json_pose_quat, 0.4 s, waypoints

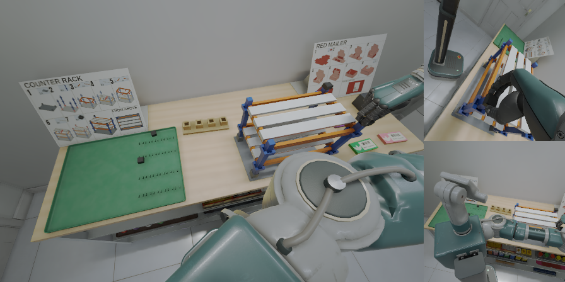R 35 -661 1154, 0 -1 -100, 48 88 -1, 21, tips 16 28 124, 23 64 125, 6 64 125, -10 43 56, -22 42 51. Base. Head -41 57. Camera 102 -54 1566, 41 -35 -84, -66 -76 0
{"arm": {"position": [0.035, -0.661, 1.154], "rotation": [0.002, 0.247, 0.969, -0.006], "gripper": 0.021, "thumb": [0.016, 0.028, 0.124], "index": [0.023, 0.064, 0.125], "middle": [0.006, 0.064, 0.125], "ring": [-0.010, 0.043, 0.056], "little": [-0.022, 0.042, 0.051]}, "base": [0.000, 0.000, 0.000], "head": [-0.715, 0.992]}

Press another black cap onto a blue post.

{"arm": {"position": [0.038, -0.661, 1.155], "gripper": 0.006, "thumb": [0.018, 0.051, 0.116], "index": [0.022, 0.053, 0.122], "middle": [0.005, 0.054, 0.120]}, "head": [-0.712, 0.992]}
